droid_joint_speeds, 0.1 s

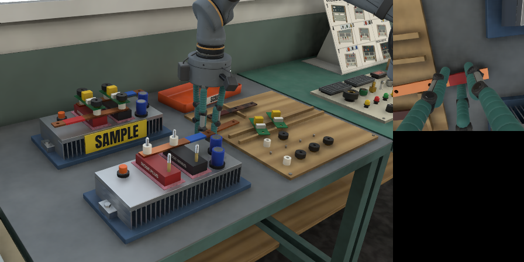R joints 42 44 62 75 -13 51 -45, 209 -556 20, 0 1 -100, 81 58 1, 31. Torso joints 803. Camera 829 139 494, -58 -68 -45, -78 63 6

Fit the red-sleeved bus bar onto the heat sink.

[0.05, -0.05, -0.36, 0.07, -0.11, 0.35, -0.10, 0.80, 0.000]
